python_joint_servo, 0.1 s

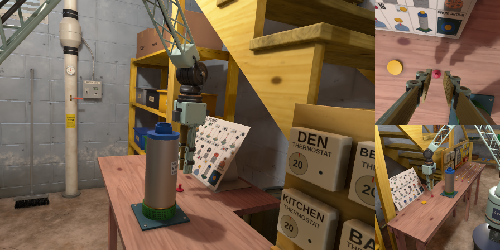R joints 66 31 110 0 39 24, 314 -646 100, 0 0 -100, -100 0 0, 30. Torso joints 15. Camera -472 -287 386, 90 -41 -15, -40 -91 7
arm.servo_j([1.156, 0.544, 1.915, -0.002, 0.685, 0.415])
arm.gripper.move(0.030)
torso.move(0.015)

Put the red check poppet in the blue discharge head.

arm.servo_j([1.157, 0.542, 1.920, 0.000, 0.678, 0.414])
